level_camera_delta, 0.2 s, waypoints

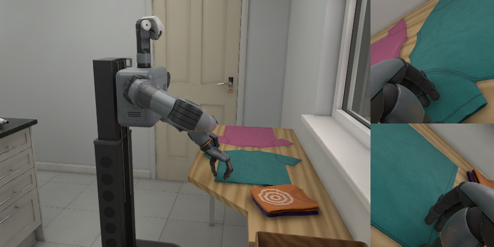R 160 583 1308, 1 100 0, 99 -1 -17, 28, tips 17 25 123, 26 69 125, 6 69 124, -15 70 121. L 136 584 1606, -1 100 -1, -93 -1 -36, 32, tips 17 -23 123, 26 -71 125, 6 -72 125, -15 -71 121. Base. Camera 614, 0 26 97, 100 0 0

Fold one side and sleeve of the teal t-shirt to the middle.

R499504499500500500499t500500501i500500500m500500500r500500500 L499503501500500500501t500500500i500500500m500500500r500500500
